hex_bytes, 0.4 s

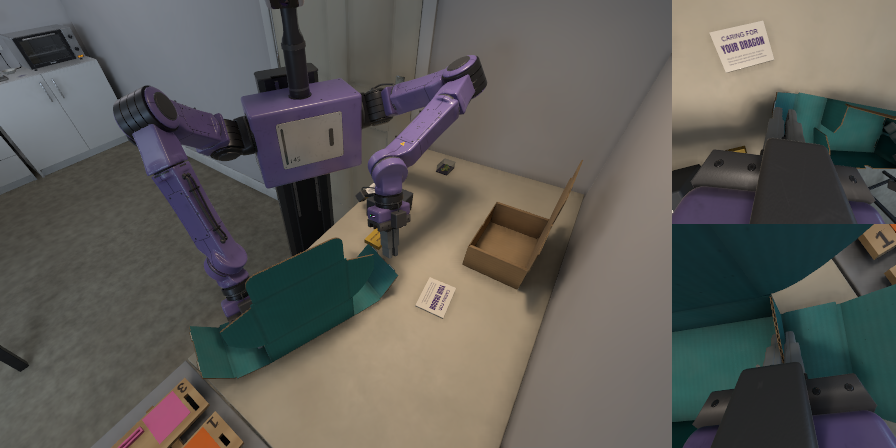R -217 697 364, 30 82 -49, -85 0 -52, 7. L 103 596 539, 4 93 -36, -85 -16 -50, 7. Base. Camera 725, -4 68 74, 100 6 0

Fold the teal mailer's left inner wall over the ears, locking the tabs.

800800800800800800FFF72B84BA8E7798917E85D1800800800
